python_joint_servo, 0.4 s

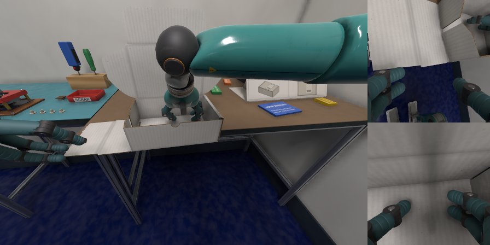R joints 69 28 -66 91 -147 86 -15, 546 -44 822, 51 -9 -85, -2 -100 9, 48, tips 0 -33 145, 12 33 146, -12 33 147. L joints 16 70 -22 126 -106 48 -52, 392 210 862, 37 -56 -74, -19 -82 54, 64, tips 0 41 145, 12 -39 147, -12 -40 147. Torso joints 474. Base. Head -6 35. Camera 193 -9 1044, 82 -8 -57, -10 -99 0
right.servo_j([1.208, 0.487, -1.156, 1.596, -2.570, 1.507, -0.269])
right.gripper.move(0.048)
right.move_thumb(0.000, -0.033, 0.145)
right.move_index(0.012, 0.033, 0.146)
right.move_middle(-0.012, 0.033, 0.147)
left.servo_j([0.287, 1.222, -0.384, 2.199, -1.842, 0.839, -0.914])
left.gripper.move(0.064)
left.move_thumb(0.000, 0.041, 0.145)
left.move_index(0.012, -0.039, 0.147)
left.move_middle(-0.012, -0.040, 0.147)
torso.move(0.474)
base.move(0.000, 0.000, 0.000)
head.move(-0.103, 0.610)

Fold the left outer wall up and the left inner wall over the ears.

right.servo_j([1.199, 0.476, -1.172, 1.563, -2.572, 1.489, -0.274])
right.gripper.move(0.063)
right.move_thumb(0.000, -0.045, 0.147)
right.move_middle(-0.012, 0.037, 0.148)
left.servo_j([0.006, 1.046, -0.269, 2.162, -2.129, 0.698, -0.447])
left.gripper.move(0.062)
left.move_thumb(0.000, 0.040, 0.146)
torso.move(0.473)
